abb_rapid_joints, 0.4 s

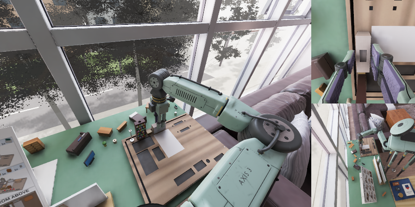R joints 64 100 -79 112 104 -96 -66, 670 -52 81, 0 0 -100, -91 -43 0, 31. Torso joints 568. Base. Head -4 37. Camera 243 -6 531, 80 -6 -60, -7 -100 0
MoveAbsJ [63.8,100.4,-78.7,111.6,103.8,-96.5,-65.6], vmax, fine, tool0;
g_MoveTo 31.4;
Set_torso [567.8];
Set_base [0.0,0.0,0.0];
Set_head [-4.0,37.1];

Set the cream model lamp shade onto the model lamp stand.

MoveAbsJ [55.1,105.7,-76.8,102.8,108.2,-98.9,-61.7], vmax, fine, tool0;
g_MoveTo 34.4;
Set_torso [566.6];
Set_base [-0.1,-0.1,0.0];
